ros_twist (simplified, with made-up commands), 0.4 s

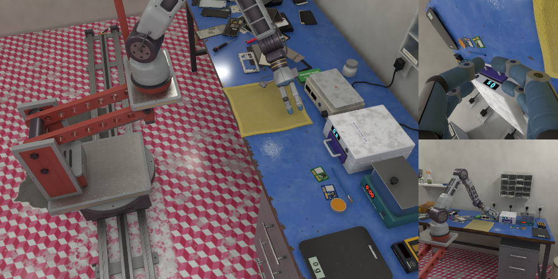R 779 -392 870, 13 -79 -60, 39 60 -70, 7, tips 18 -12 147, 18 12 147, -18 26 147, -18 -29 147. Base. Camera 288 -1199 1784, 13 63 -77, 97 -24 -3

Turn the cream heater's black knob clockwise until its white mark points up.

twist: {linear: {x: 0.147, y: 0.096, z: -0.113}, angular: {x: -0.11, y: 0.48, z: 0.78}}
gripper: {position: 0.007}
thumb: {thumb_x: 0.000, thumb_y: 0.000, thumb_z: 0.000}
index: {index_x: 0.000, index_y: 0.000, index_z: 0.000}
middle: {middle_x: 0.000, middle_y: 0.000, middle_z: 0.000}
ring: {ring_x: 0.000, ring_y: 0.000, ring_z: 0.000}
cmd_vel: {linear: {x: 0.000, y: 0.000}, angular: {z: 0.000}}
